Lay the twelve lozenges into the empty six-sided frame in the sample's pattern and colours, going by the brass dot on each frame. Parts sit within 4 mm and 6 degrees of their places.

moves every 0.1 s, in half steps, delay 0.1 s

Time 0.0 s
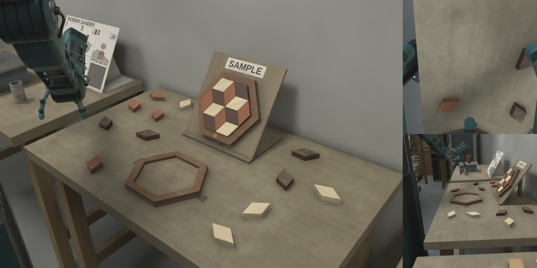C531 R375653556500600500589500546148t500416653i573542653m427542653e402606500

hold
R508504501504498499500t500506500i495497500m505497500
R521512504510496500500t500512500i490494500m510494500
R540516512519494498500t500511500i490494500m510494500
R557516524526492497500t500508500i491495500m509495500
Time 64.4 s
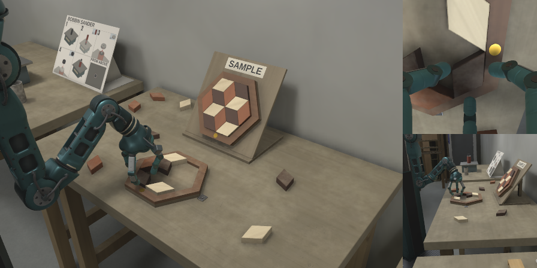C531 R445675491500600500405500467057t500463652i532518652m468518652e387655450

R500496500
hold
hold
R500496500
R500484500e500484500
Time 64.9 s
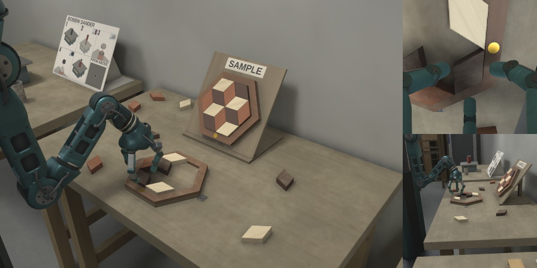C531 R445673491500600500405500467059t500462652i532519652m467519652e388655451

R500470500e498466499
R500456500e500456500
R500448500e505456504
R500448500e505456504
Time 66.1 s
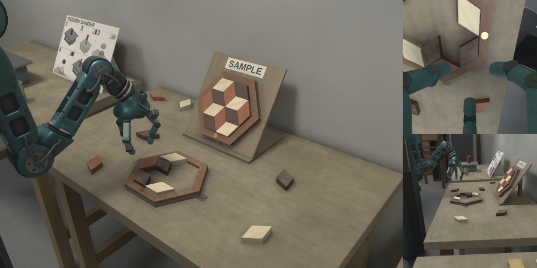C531 R445648491500600500405500467059t500462652i532519652m467519652e389631451

R500500500
hold
hold
R517504489500506500500t500497500i503502500m497501500
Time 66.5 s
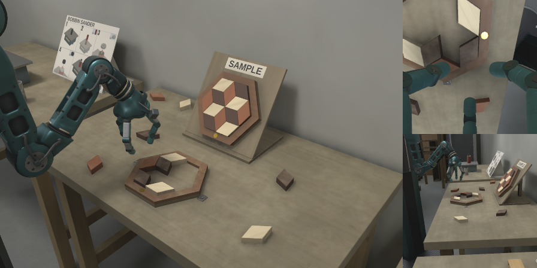C531 R445648491500600500405500467059t500462652i532519652m467519652e388630451

R535512474500512500500t500496500i504502500m496502500
R553518461500518500500
R568522453500522500500
R579526446501524498500
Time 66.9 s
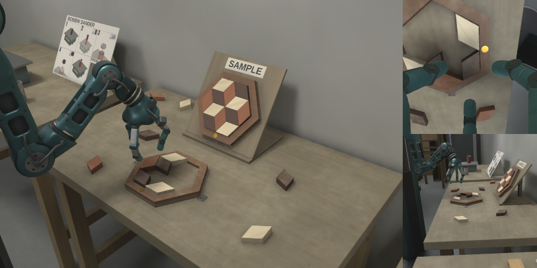C531 R454651485499600500403499477066t500458652i536521652m464521652e390630451

R586530442501526498500
R587530440498526499500
R587528440498524499500
R587528440500522497500
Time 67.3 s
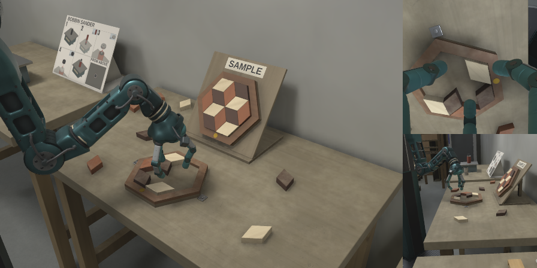C531 R472658473499600500400499496067t500458652i536521652m464521652e397629452

R587530440500520497500
R587530440498518499500
R587528440498518499500
R587528440500516497500
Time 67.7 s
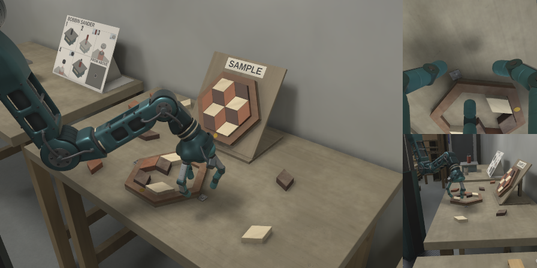C531 R490664459499600500401499510067t500458652i536521652m464521652e409626452

R587530440500514497500
R587534440498510499500
R586536442498508499500
R581528448
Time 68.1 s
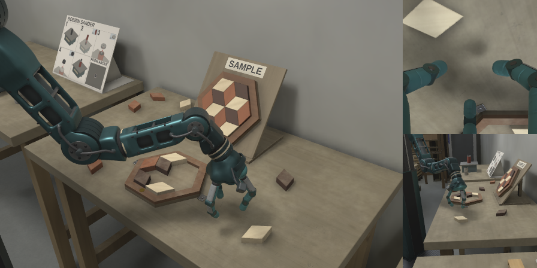C531 R509671446499600500402499520067t500458652i536521652m464521652e424620449

R571518453
R557510464
R540508474500498497500
R522504487
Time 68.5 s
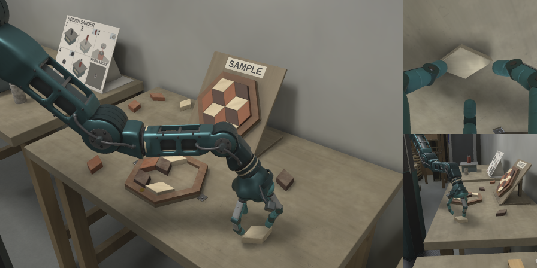C531 R523675436499600500402499521067t500458652i536521652m464521652e439610444

hold
hold
hold
hold
